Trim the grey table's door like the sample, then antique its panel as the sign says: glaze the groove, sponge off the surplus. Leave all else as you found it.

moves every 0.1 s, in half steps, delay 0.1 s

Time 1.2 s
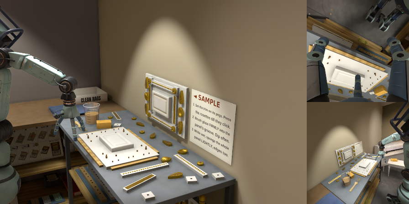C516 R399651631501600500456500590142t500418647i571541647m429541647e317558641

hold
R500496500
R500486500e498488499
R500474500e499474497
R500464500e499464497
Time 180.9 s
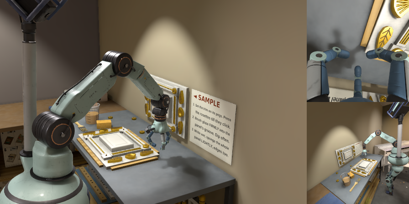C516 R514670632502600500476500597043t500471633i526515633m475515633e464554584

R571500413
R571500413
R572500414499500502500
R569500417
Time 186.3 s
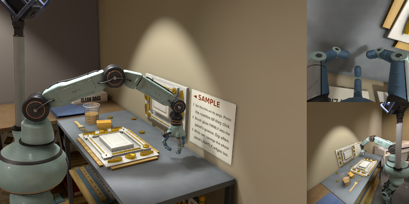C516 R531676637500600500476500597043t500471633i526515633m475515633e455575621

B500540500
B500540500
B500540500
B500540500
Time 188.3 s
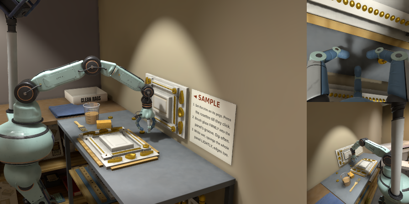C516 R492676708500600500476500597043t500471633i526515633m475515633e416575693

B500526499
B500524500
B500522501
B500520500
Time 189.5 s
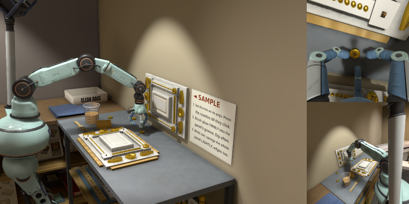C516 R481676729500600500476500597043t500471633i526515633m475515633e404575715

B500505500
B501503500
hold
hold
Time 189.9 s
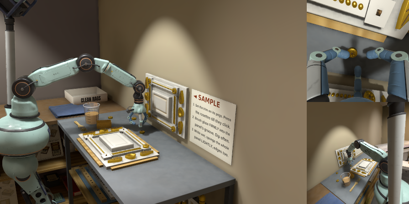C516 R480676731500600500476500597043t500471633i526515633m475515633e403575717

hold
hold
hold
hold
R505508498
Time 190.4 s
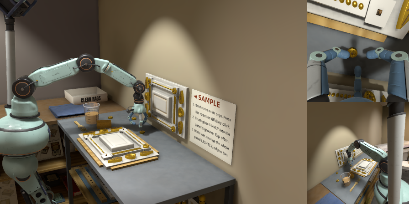C516 R480676731500600500476500597043t500471633i526515633m475515633e403575717

R511516497
R517526494
R520532493500498500500
R516538495
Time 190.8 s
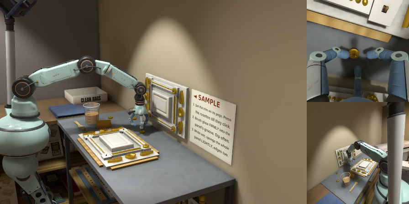C516 R482679730500600500476500597043t500471633i526515633m475515633e405579717

R511538497
R505532498
R501520498
R500510500
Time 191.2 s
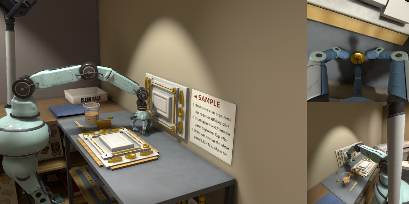C516 R485687729500600500475500597043t500471633i526515633m475515633e407588716

hold
hold
Rt500506500i496497500m504497500
hold
Ri496497500m504497500
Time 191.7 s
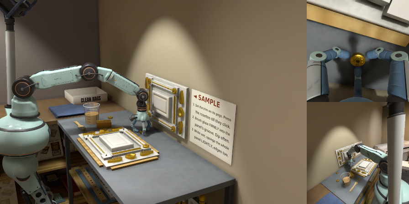C516 R485688729500600500475500597041t500472633i525515633m475514633e407588717

Rt500503500i495498500m505498500
Rt500503500i495498500m505498500
Rt500498499i499500499m501500499
Rt500500498i497498497m503498497
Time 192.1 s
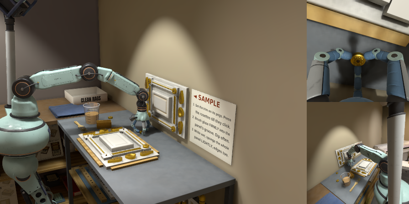C516 R485688729500600500475500597031t500477633i520512633m480512634e407588717

Rt500502498i495497497m505497497
hold
hold
hold
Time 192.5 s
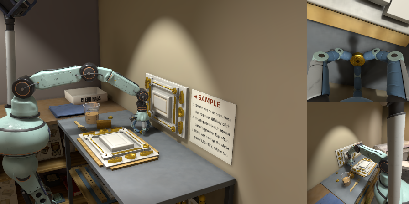C516 R485688729500600500475500597030t500476632i520511632m480511632e407588717

hold
R501500498
hold
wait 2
R500488500
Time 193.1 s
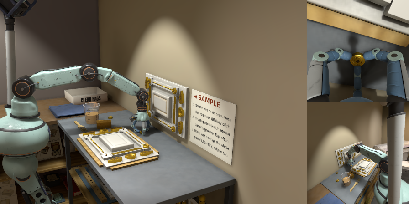C516 R485688729500600500475500597030t500476632i520511632m480511632e407589716

R500474500
R498458495499498502500
R493448487
R487446470500498500500
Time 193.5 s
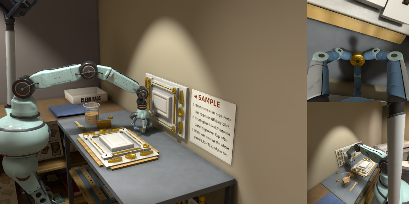C516 R485683729500600500474500597030t500476632i520511632m480511632e407585716

R479454447500496500500
R470466426500494500500
R462478411500494500500
R459488404499494502500
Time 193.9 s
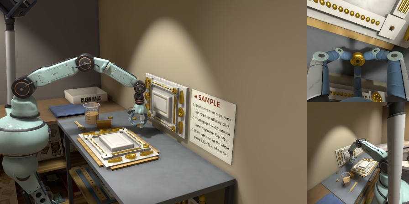C516 R481673718500600500471500596030t500476632i520511632m480511632e403572711

R458496402499492502500
R459500404499492502500
R458498402500492500500
R458498402500492500500
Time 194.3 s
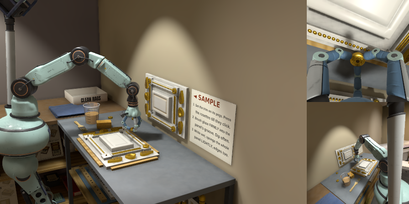C516 R472671697500600500466500594030t500476632i520511632m480511632e399562700

R458500402499492502500
R460500403499492502500
R461500401500492500500
R458500402500492500500
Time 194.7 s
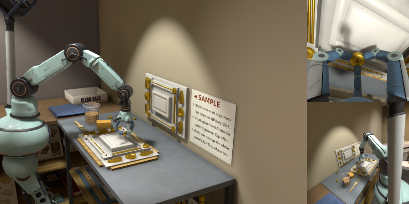C516 R463671675500600500460500592030t500476632i520511632m480511632e395556689

R458500402499492502500
R458500402499492502500
R460500403500494500500m505499498
R461502405498494499500
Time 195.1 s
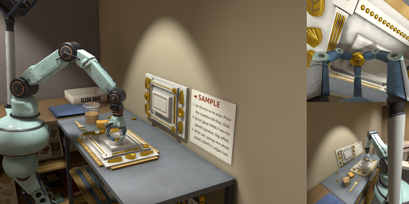C516 R454671654500600500455499589030t500476632i520511632m480511632e391554678

R463504413
R469506428499496502500
R476508444
R484512459
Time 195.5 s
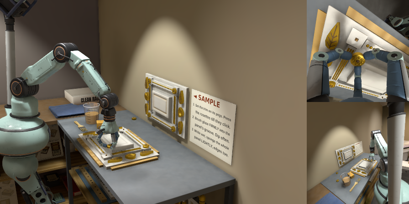C516 R446672635500600500452500588030t500476632i520511632m480511632e388555668

R490512476
R495506488
hold
R500500500
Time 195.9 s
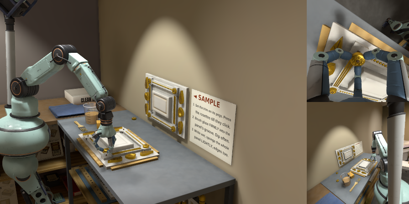C516 R443674629500600500451500587030t500476632i520511632m480511632e387556664

Ri495499498
R500502500
R497508501
R496514500501498498500
R498514499
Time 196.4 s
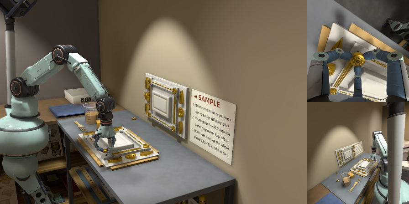C516 R443675628499600500451500587030t500476632i520511632m480511632e387557664

R498512499
R499512502
R499512502
R500512500
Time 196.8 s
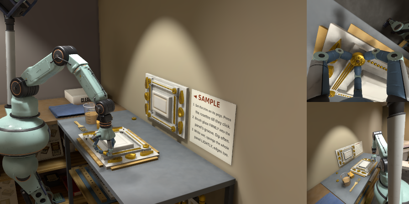C516 R443678628500600500451500587030t500476632i520511632m480511632e388558664

R500512500
hold
R500502500
hold
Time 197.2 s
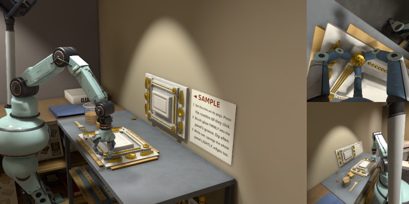C516 R443680628500600500451500587030t500477632i520511632m480511632e389559663

hold
Rt500501500i497499499m502499499
Rt500499500i499500500m501500500
Rt500498500i502501500m498501500
Rt500496500i504502500m496502500
hold
Rm497502500
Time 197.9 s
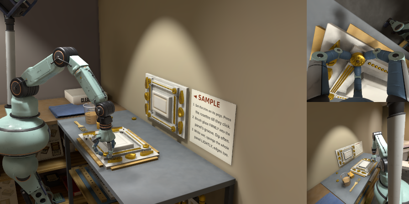C516 R443680628500600500451500587036t500473632i523513632m478512633e389559663

Ri501501500
hold
R500496500
R500490500
R500484500
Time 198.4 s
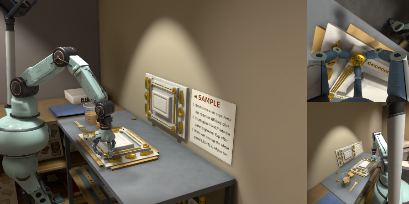C516 R443680628500600500451500587040t500472632i524514633m475514633e389559663

R500482500
R500486500t500513500i490494500m510494500
R500492500
R500494500t500511500i490494500m511494500
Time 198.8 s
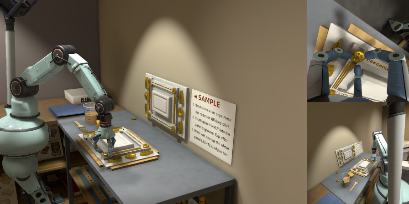C516 R443676628500600500451500587029t500479633i520511633m480511633e387557664

Rt500499499i498499498m502499498
Rt500499501i497499500m503499500
Rt500497500i499499499m501499499
R500502500t500501499i496498498m504498498
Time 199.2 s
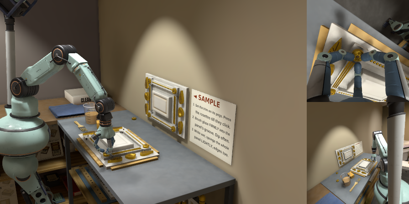C516 R443676628500600500451500587017t500483633i514508632m486508632e387557664

Rt500501500i499500500m501500500
R500504500t500503499i497499499m503499499
R500506500t500500501i501500501m499500501
R500506500t500502499i497498499m503498499
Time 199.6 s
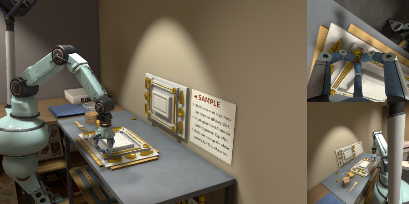C516 R442676628500600500451500587012t500484632i511507631m489507631e387557664

R500506500t500501500i500500501m500500501
R500508500t500503499i497498499m503498499
R500510500t500501501i502501501m498501501
R500510500
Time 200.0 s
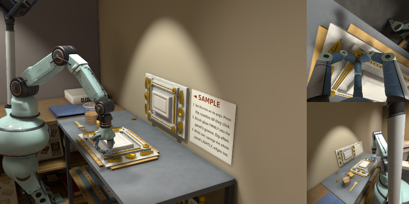C516 R443678628500600500451500587009t500486631i510506631m490506631e388558664

R500512500i503502502m497502502
R500514500t500499502i503502502
Ri504502503m497501503
Rt500498503m496501503
hold
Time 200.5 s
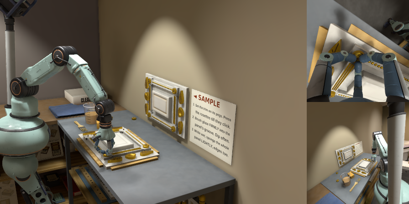C516 R443678628501600500451500587009t500487631i510507631m489507631e388558663

Rt500498504i505502504m496501504
R499508502t500497504m495501504
R499496502i506502504
R500484504i505502504m495502504
R501472507t500497502i503501502m497501502
R503470520t500489499i508505499m492505499
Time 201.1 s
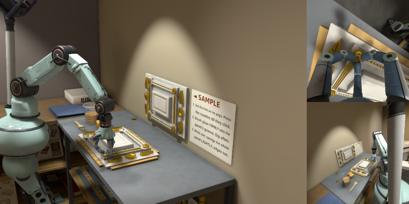C516 R443676629500600500451500587017t500485634i515508635m485508635e387557664

R503476540t500486500i510506498m490507498
R506482563500498500500m491506498
R508488580t500495499i505503499
R509494592500496500500
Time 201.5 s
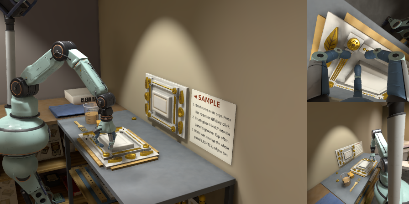C516 R443671637501600500450500587039t500472635i524513633m477513633e386552670

R511498600501496498500t500500498
R510498606501496498500
R509500608501494498500
R510500606
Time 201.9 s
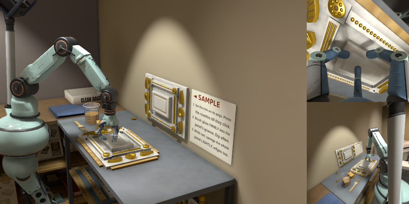C516 R446670659501600500448501585043t500471633i526515633m474515633e386547681

R512500603503496499500
R513500605503494499500
R510500606501494498500
R509500603501494498500
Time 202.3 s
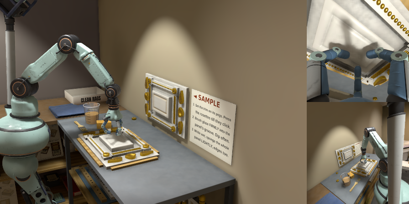C516 R448670682502600501444501583043t500471632i526515633m474515633e387545693

R510500606501494498500
R511502604503494499500
R511502604503494499500
R511500604501494498500
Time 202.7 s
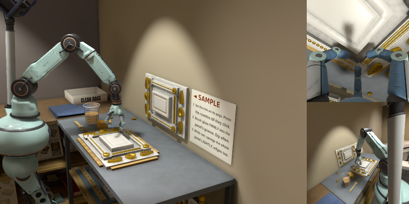C516 R450670705503600501441501581043t500471632i526515633m474515633e387546705

R510500606502494496500
R510500606504494497500
R510500602503494499500
R511500604501494498500
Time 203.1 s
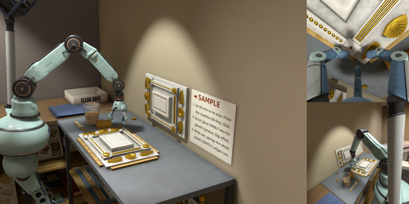C516 R453670729505600502437501578043t500471632i526515633m474515633e388548716

R511502604501494498500
R511502604
R511502604503496499500
R510500606501494498500
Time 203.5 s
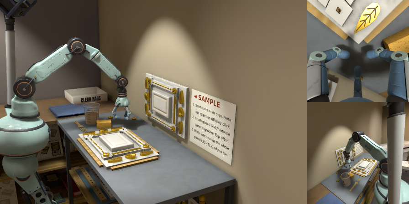C516 R455670752505600502434502575043t500471632i526515633m474515633e388553727

R509500603501496498500
R510502602503496499500
R510504590503496499500
R509504576
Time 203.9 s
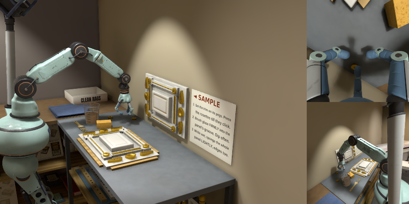C516 R457670775505600503432501573043t500471632i526515633m474515633e389561738

R507506558501498498500
R507510545
R512514532
R523516529
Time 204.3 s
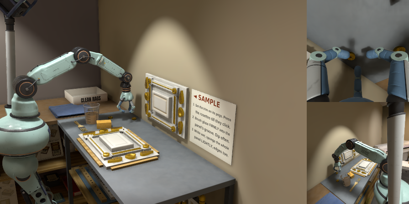C516 R459672788506600504430502572043t500471632i526515633m474515633e390569745

R536516529
R538514523
R530510516
R518504510501500498500
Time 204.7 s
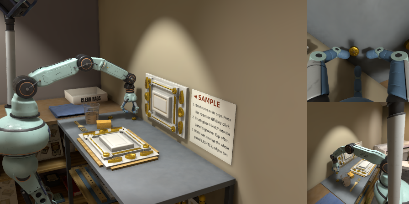C516 R465675794506600504430501572043t500471632i526515633m474515633e393581748

R507502504
hold
hold
hold
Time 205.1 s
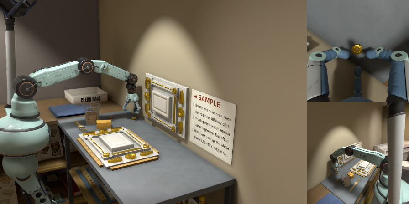C516 R467675796507600504430502572043t500471632i526515633m474515633e394586749

R501508498
R503518499
R504528500
R505534498
R504538497
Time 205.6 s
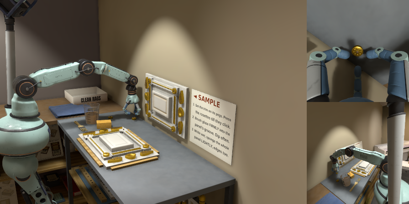C516 R468679796506600504430502572043t500471632i526515633m474515633e395588749

R503536499
R500530500
R500520500
hold
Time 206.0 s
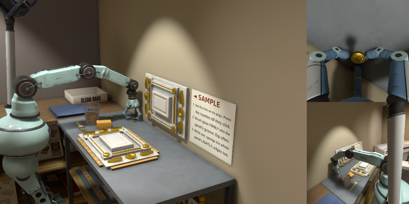C516 R469686795506600504430502572043t500471632i526515633m474515633e396594749

R500502500
Rt500506500i496498500m505497500
hold
Ri495498500m505497500
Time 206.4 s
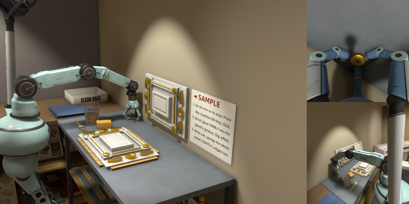C516 R468688795507600504430502572041t500472632i525514633m475514633e396595749

Rt500503500i496498500m505497500
Ri496497500m505497500
Rt500498500i499499500m501499499
Rt500500499i497498498m504498497
